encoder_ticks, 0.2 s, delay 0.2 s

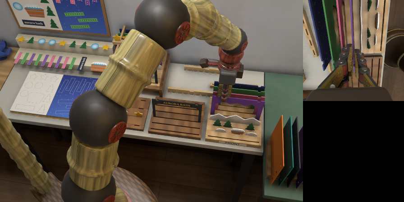R joints -2 21 29 88 0 41 59, 623 25 139, 0 -1 -100, -84 -55 0, 2. Torso joints 252. Base. Camera -62 -368 1172, 39 45 -81, 70 -71 -6
2020,2292,2380,3048,2043,2515,2724,2,252,0,0,2048

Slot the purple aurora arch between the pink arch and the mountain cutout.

2023,2300,2382,3044,2047,2511,2718,0,252,0,0,2048
